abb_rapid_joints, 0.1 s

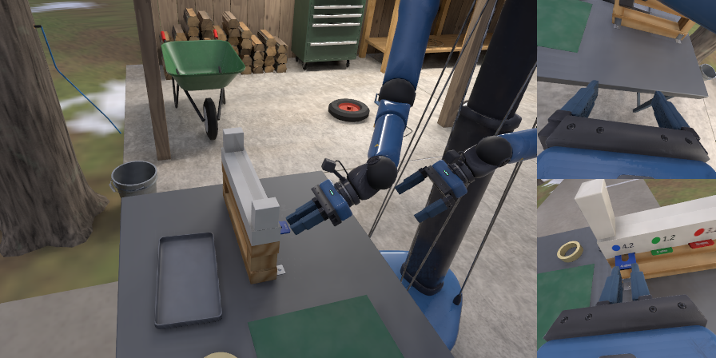R joints -39 29 57 -57 -57 -106, 673 59 994, 84 -23 -50, -26 -96 0, 19. L joints -8 -38 129 17 -43 163, 364 129 988, 71 -31 -63, -34 -94 7, 94. Torso joints 802. Base. Camera 1083 564 1578, -45 -68 -58, -85 52 4
T_ROB_R: MoveAbsJ [-38.6,28.6,57.2,-56.5,-56.9,-105.9], vmax, fine, tool0;
T_ROB_R: g_MoveTo 19.4;
T_ROB_L: MoveAbsJ [-8.1,-37.5,129.4,17.1,-43.4,162.8], vmax, fine, tool0;
T_ROB_L: g_MoveTo 94.0;
Set_torso [802.4];
Set_base [0.0,0.0,0.0];

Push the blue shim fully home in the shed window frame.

T_ROB_R: g_MoveTo 19.6;
Set_base [0.1,0.1,0.0];
